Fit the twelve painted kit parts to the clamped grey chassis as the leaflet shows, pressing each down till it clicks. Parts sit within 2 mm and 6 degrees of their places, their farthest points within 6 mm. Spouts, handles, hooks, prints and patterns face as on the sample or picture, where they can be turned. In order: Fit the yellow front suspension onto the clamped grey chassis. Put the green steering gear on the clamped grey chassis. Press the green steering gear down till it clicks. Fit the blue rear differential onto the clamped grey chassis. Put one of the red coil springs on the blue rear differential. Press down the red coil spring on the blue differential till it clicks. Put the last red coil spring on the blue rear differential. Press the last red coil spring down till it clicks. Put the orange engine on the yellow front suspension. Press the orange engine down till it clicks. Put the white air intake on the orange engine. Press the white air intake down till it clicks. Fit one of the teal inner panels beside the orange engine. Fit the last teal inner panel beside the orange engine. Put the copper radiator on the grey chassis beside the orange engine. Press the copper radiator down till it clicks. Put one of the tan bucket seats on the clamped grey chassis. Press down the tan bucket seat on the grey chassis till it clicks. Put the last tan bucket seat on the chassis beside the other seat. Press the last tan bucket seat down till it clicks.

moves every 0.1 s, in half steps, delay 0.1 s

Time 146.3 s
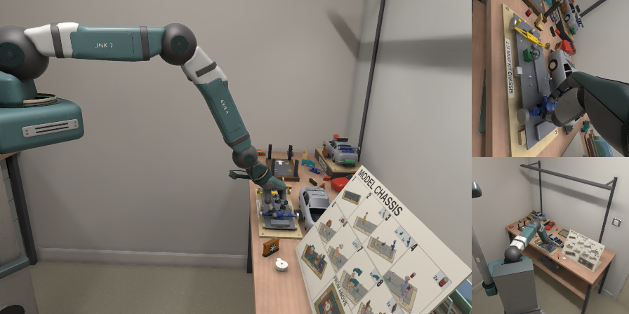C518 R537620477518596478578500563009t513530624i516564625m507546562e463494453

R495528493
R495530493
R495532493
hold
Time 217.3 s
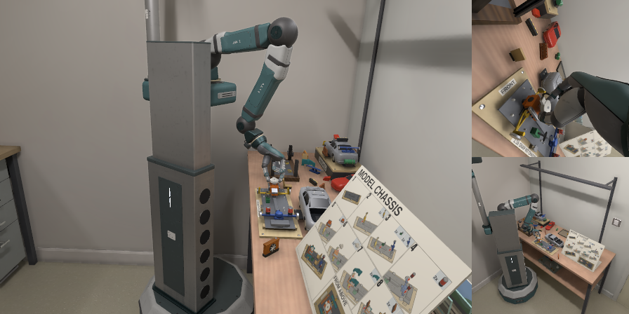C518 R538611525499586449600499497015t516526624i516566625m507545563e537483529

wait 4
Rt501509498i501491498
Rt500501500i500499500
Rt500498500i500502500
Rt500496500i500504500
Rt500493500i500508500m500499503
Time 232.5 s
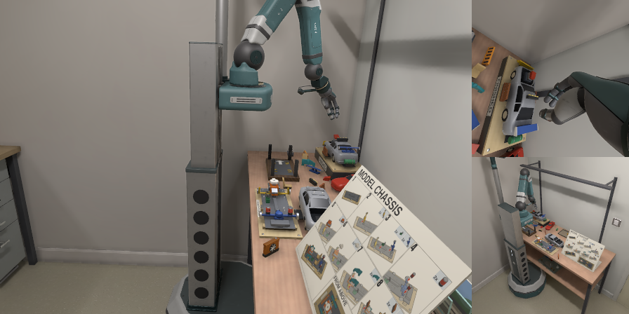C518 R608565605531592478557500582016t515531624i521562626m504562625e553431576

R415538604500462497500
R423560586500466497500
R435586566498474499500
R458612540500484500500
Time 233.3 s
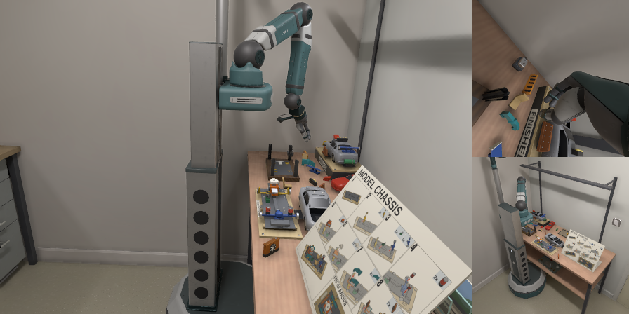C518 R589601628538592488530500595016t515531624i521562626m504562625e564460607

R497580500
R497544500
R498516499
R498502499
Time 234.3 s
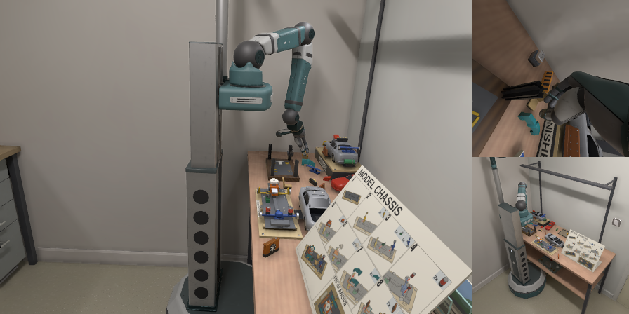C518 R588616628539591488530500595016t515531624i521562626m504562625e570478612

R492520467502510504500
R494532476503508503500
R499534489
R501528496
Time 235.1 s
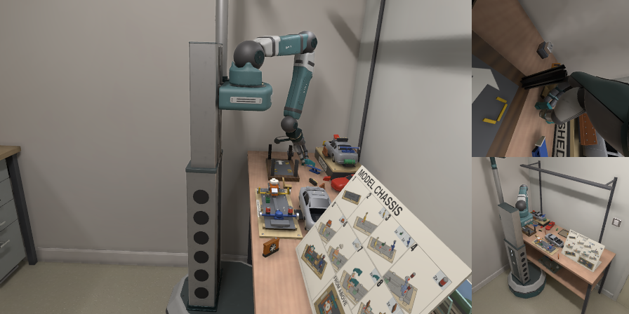C518 R587624622535593487536499593016t515531624i521562626m504562625e573487611

hold
Rt500506500i500494500m500495500
hold
Ri500494500m500495500
Rt500505500i500494500m500495500
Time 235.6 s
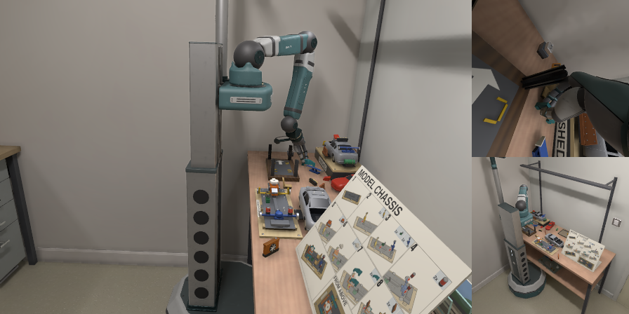C518 R587624622535593487536499593007t515536625i521557626m504558625e573487612

Rt500500499i500499500m500495500
Rt500504498i500496498m500499499
Rt501511496i499492497m500498498
Rt502519494i499489496m500497498
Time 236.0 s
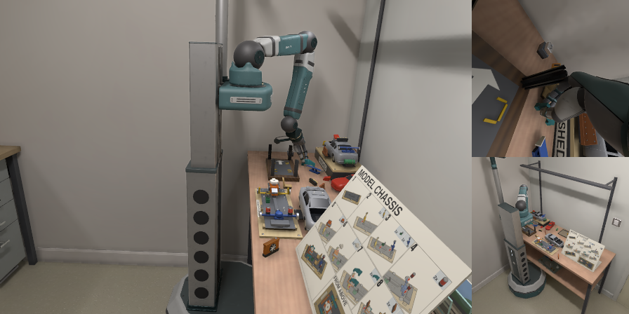C518 R587623622535593487536499593004t515536624i521555626m504556625e573487612

Rt502520493i499488495m501495497
Rm501494497
Rt502518493i499487494
Ri499487495
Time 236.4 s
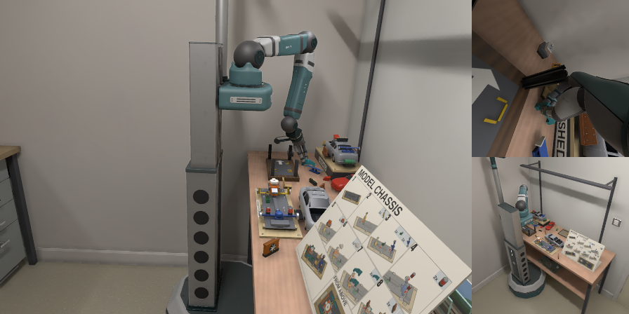C518 R587624622535593487536499593003t515538624i521555626m504556625e573487612

hold
hold
hold
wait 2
R500484500
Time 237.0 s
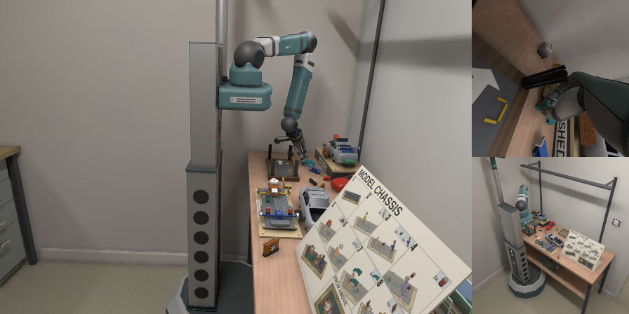C518 R587624622535593487536499593003t515538624i520555626m505556625e573487612

R500466500
R500444500
R501422498
R501398498
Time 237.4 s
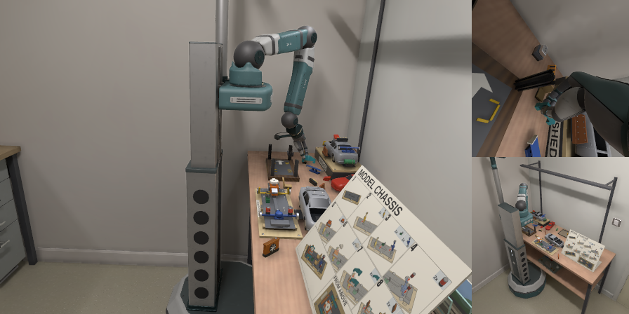C518 R587617622535593487536499593003t515538624i520555626m505556625e572480611

R501384498
R502376494500504503500
R509378487502508504500
R526390467502522510500
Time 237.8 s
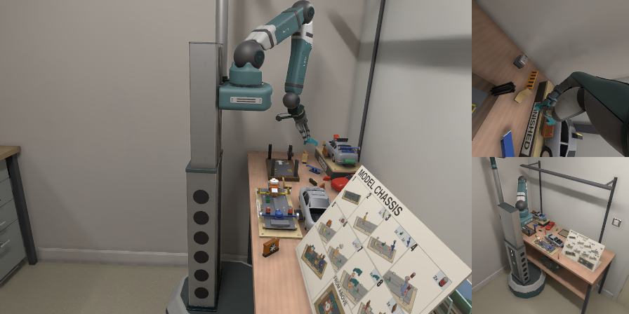C518 R587589621534593486538499592002t515538624i520555626m505556625e560448599

R543404444504538517500
R551422425506548521500
R555438412509556523500
R554448407509558523500
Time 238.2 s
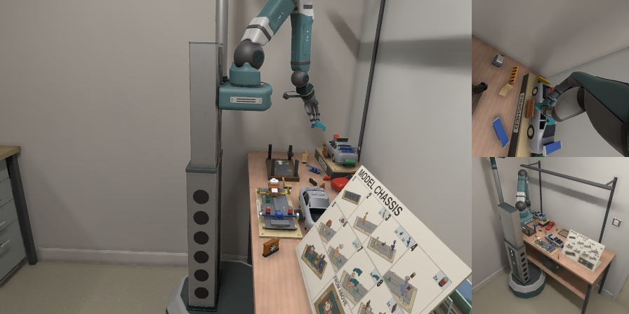C518 R595570609518597483563502578002t515538624i520555626m505556625e552431580

R550450406509558523500
R544452400510560522500
R539456396510560519500
R532466396510560519500
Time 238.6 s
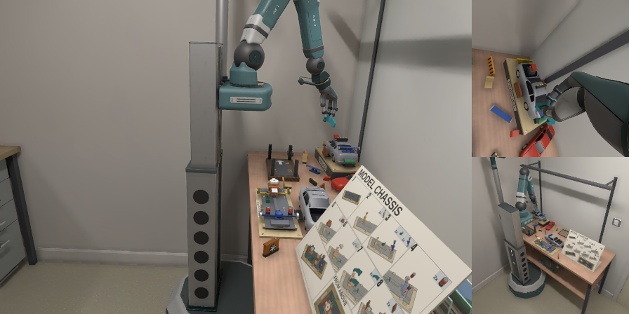C518 R603560590495599488589510545002t515538624i520555626m505556625e545424566

R528476394510560519500
R522488395511560518500
R515498391510560516500
R509502392511560515500
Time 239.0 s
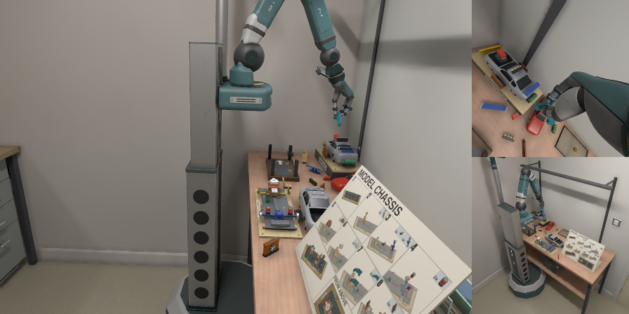C518 R607555570478598503598521504002t515538624i520555626m505556625e544423558

R504504392511560515500
R498506392511560515500
R491508391511560515500
R484514393511560512500
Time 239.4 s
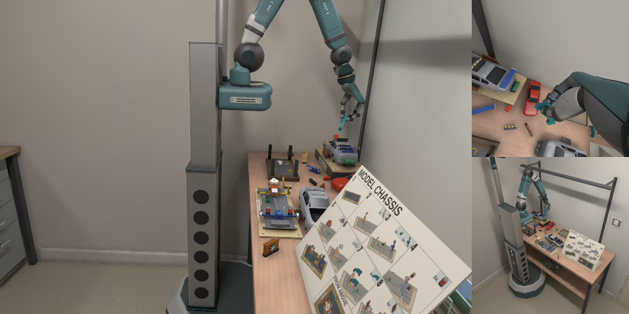C518 R607556550473594522587533465002t515538624i520555626m505556625e546424550

R480520395511560512500
R474532398511562512500
R470542400511562512500
R463552402511560512500
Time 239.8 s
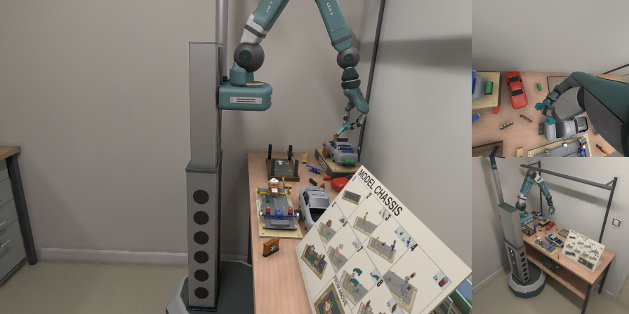C518 R604559533478590539565543437002t515538624i520555626m505556625e548426543

R456558404511560512500
R452560408509562511500
R448560413511562509500
R444560418509560511500
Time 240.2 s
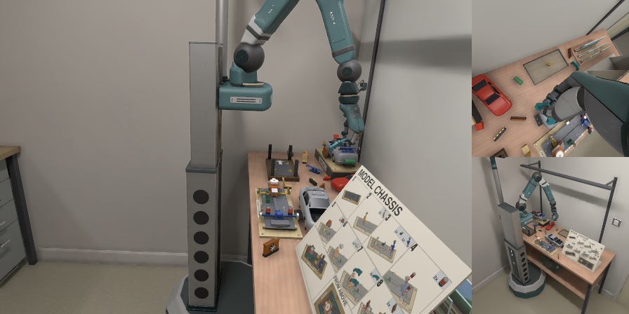C518 R596570514491584553528553420002t515538624i520555626m505556625e553432530

R445556426509556511500
R453546441508546507500
R463536460506534505500
R480520480503518503500
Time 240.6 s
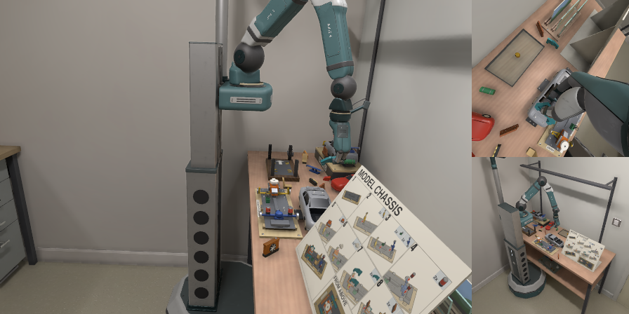C518 R586580499508580559491560420002t515538624i520555626m505556625e554440516

hold
R500502500
R500502500500500500500
B499500500
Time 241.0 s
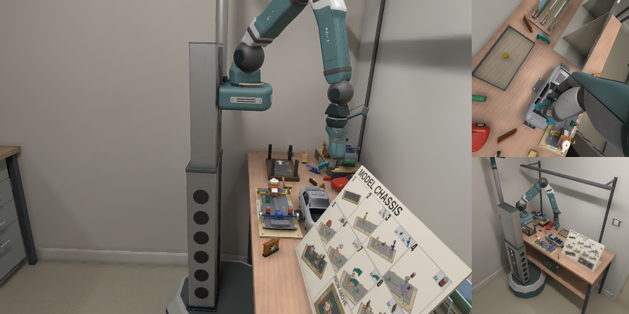C518 R583583497512580559484560422002t515538624i520555626m505556625e554442512

B494500503
B483500509
B470500514
B458500515
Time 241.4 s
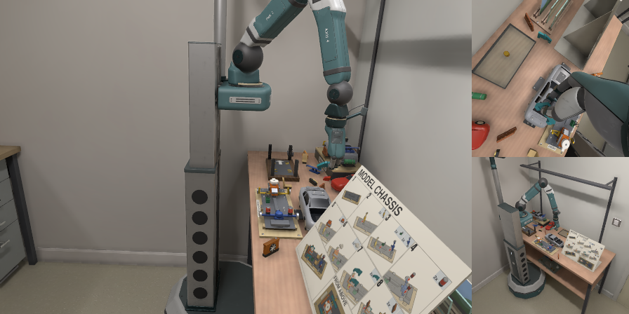C518 R582583499510580560485560422002t515538624i520555626m505556625e552442514

B449500519
R499498502 B442500524
B437499529
B435499532
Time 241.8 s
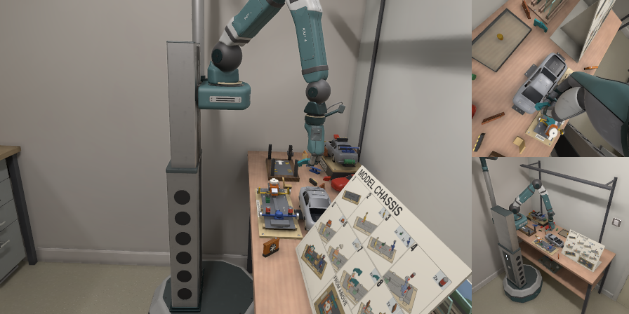C518 R565583505506580560491560421002t515538624i520555626m505556625e534442518

B436499531
B440500529
B446500528
B454500526
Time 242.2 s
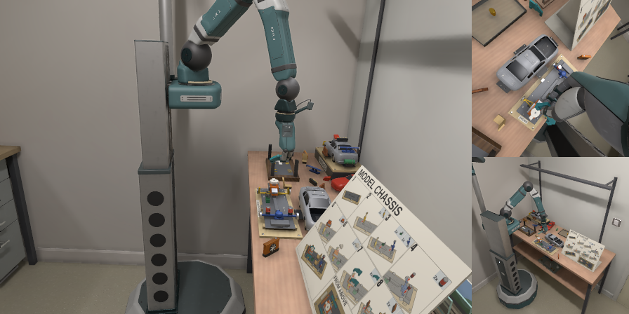C518 R539583513500580560500560420002t515538624i520555626m505556625e505442522

B463500521
B476501514
R504502498 B488501507
hold
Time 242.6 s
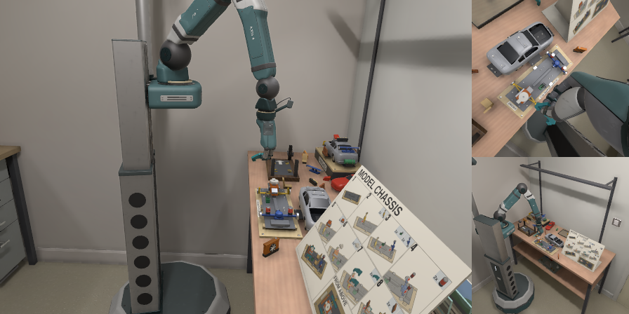C518 R527583515497580560504560420002t515538624i520555626m505556625e495442523

Rt502517494i500486494
hold
hold
Ri498488495
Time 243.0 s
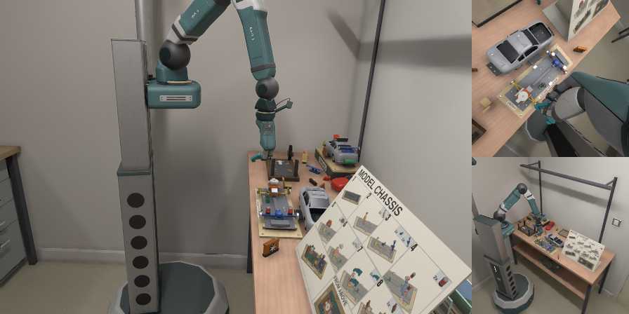C518 R528583515496580560504560420003t515537624i522554625m505556625e495442523

hold
hold
hold
R500506500502512504500 B500500500
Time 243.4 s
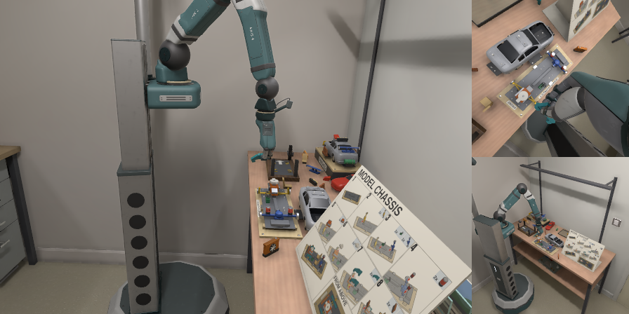C518 R528583515496580560504560420003t515537624i521554625m505556625e495442523

R500514500505526510500
R500520500507538517500
R500526500507548522500
R499528502506554526500
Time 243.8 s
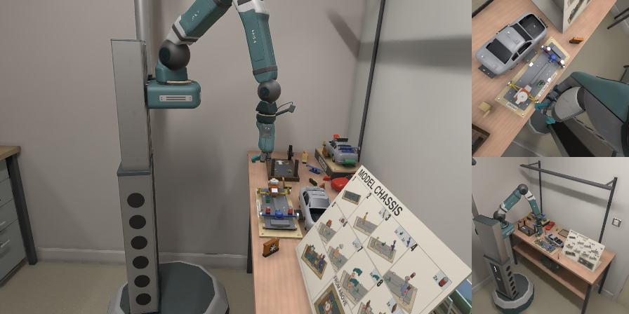C518 R528585516501578563486563423003t515537624i521554625m505556625e498445522

R500530503503556527500
R500530503501556530500
R500530503498556533500
R502530504495554533500
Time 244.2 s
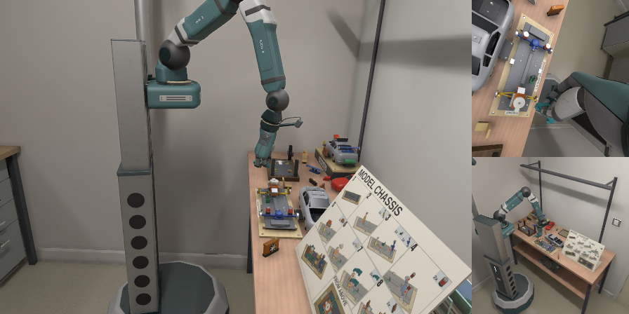C518 R528593516512578562440555442003t515537624i521554625m505556625e505455519

R503530505492552533500
R503530505490550536500
R503530505486548538500
R505530504483546538500
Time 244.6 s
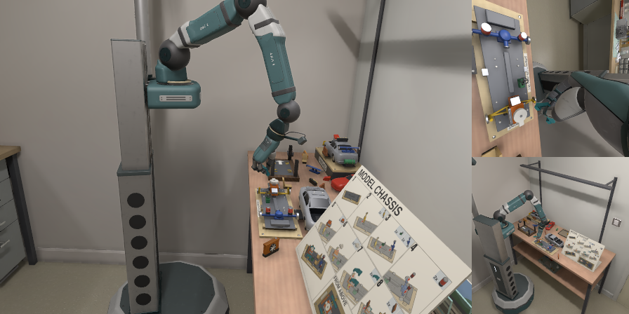C518 R528599516513585551411533468003t515537624i521554625m505556625e512466519

R505530504482546540500
R505530504479542540500
R505534504479536537500
R503544503485524524500
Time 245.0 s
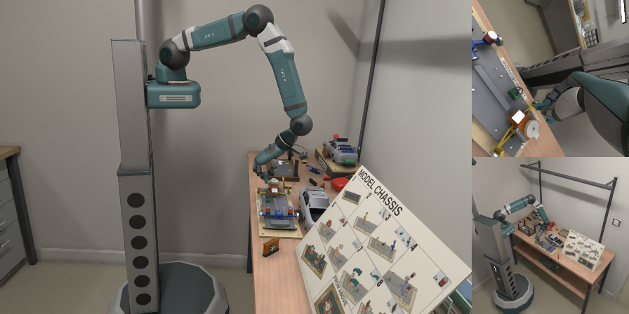C518 R529605517503593537400506494003t515537624i521554625m505556625e517476520

R500550500492512512500
R498532499t503518493
R500512500
hold
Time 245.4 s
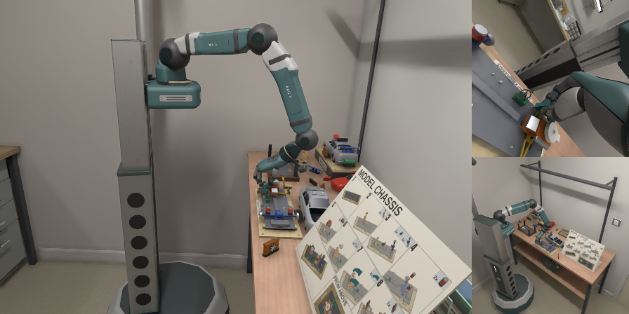C518 R529614517495595530400493505003t515537624i521554625m505556625e520488520

hold
hold
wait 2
R500504497
R498508496501500498500
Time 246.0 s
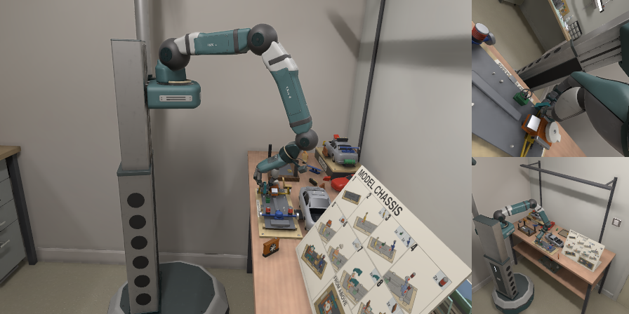C518 R529614517496595530400494505003t516538624i521555625m505556625e520488520

R498508496
hold
R500502500
R500506500
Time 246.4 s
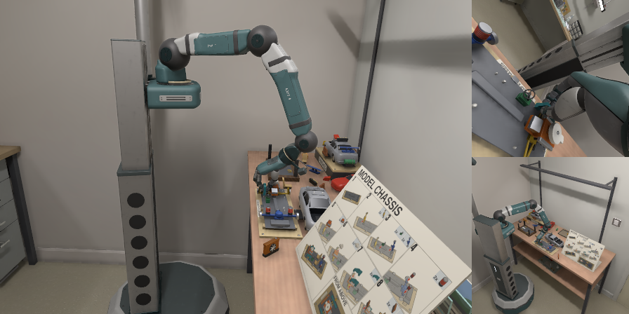C518 R529616516496595531400494505003t516538624i521555625m505556625e520489520

R500508500
R500506500
R499504502
hold
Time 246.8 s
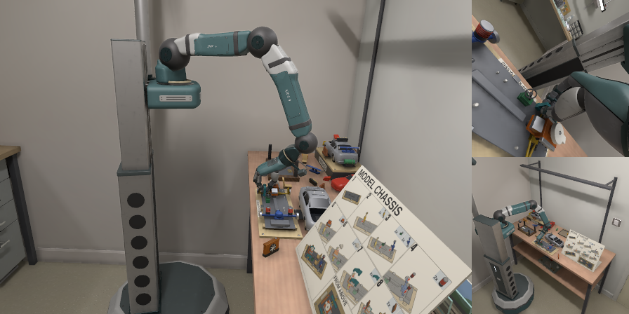C518 R529617516496595531400494505002t515538624i521555625m505556625e520490520

Rm499495498
hold
hold
R500496500m501496499
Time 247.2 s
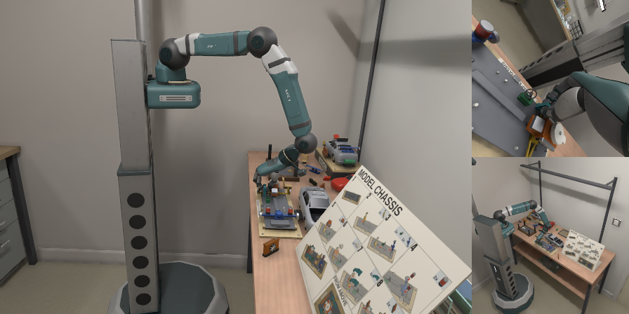C518 R529617516496595531400494505002t515537624i521555625m503556625e520490520

R500492500
R500492500
hold
hold
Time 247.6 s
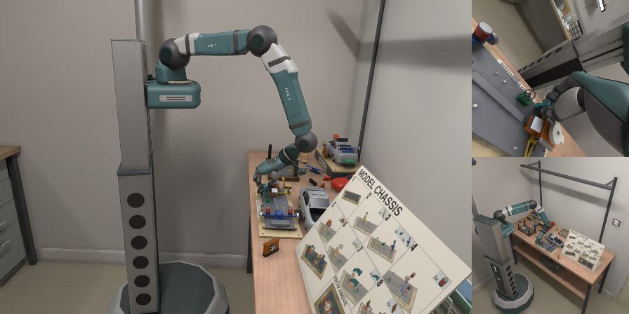C518 R529616516496595531400494505003t515538624i521555625m504556625e520489520

hold
hold
Rm500494497
hold
hold
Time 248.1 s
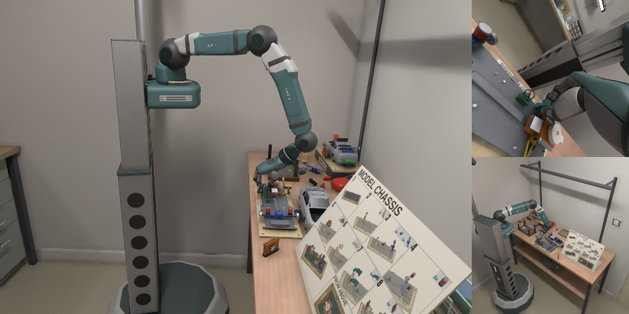C518 R529615516496595531400494505003t515538624i521555625m504556625e520489520

R499502502
R499502502502498501500
hold
R500500500
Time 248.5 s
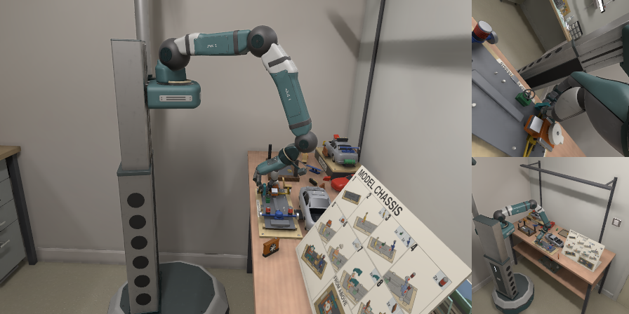C518 R529616516495595531400494504003t515538624i521555625m504556625e520489520

R499504502
R499506502
R500506500
R501506498
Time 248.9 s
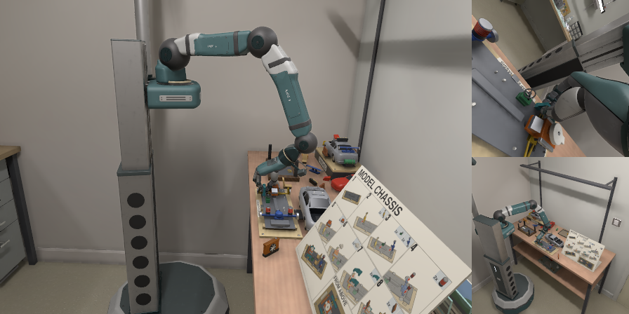C518 R529617516495595531400494504003t515538624i521555625m504556625e520490520

hold
R500502500
hold
hold
hold
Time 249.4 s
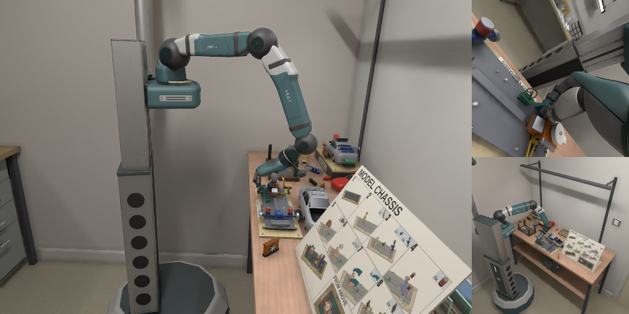C518 R529617516495595531400494504003t515538624i521555625m504556625e520491520

Rt504527488i498482491m500492496
Rt506535482i498476488m501489495
Rt505536481i495477488m501489494
R501502498i493479489
R500506500i496476488
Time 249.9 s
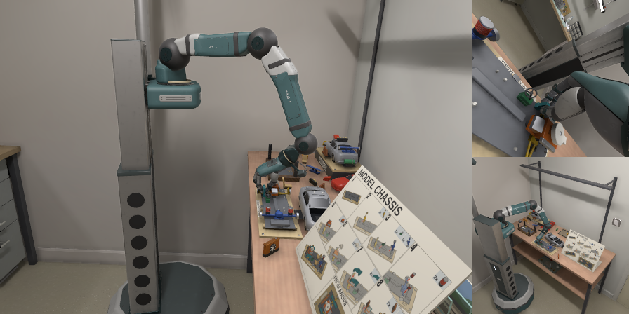C518 R529617516495595531400494504002t516538624i523554625m504556625e520491520

R500508500
R502510501
R500514503
R500516503i497475487
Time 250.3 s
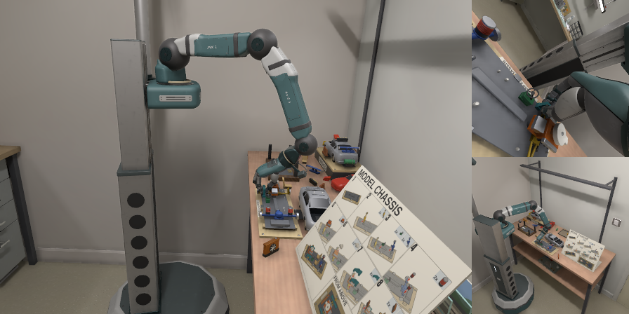C518 R529618516495595532400494504001t516539624i522555626m504556625e520492520

R500520503
hold
hold
hold
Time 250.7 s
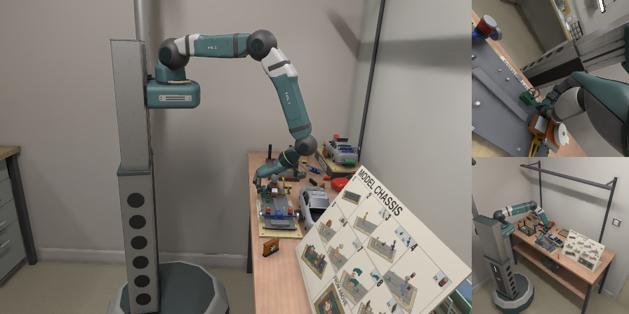C518 R529618516495595532400494504001t515539624i522555626m504556624e520492520

R500512503t502519493i498487495m500494498
R499508502t500499500i500499500m500499500
R499502502t500498500i500502500m500502500
R499498502t500497500i500503500m500504500
hold
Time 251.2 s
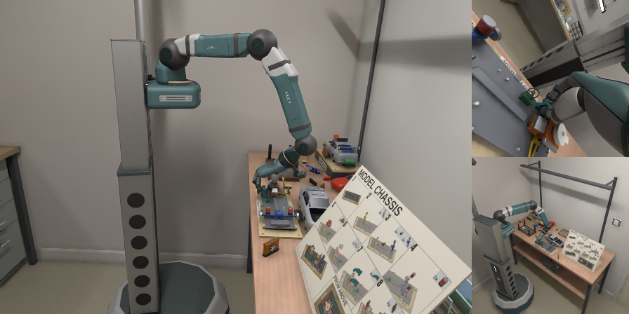C518 R529618516495595531400494504006t516537624i522557626m504558625e520492520

Rm500502500
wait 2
Rt500496500i500504499m500505500
R500500500m500506501
Rm500507501
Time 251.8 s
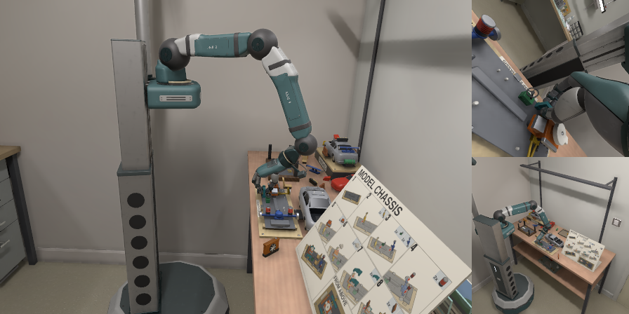C518 R529618516495595531400494504012t515534624i521560625m504562624e520492520

hold
Rm500505502
Rt500499501
Rt500498501
hold
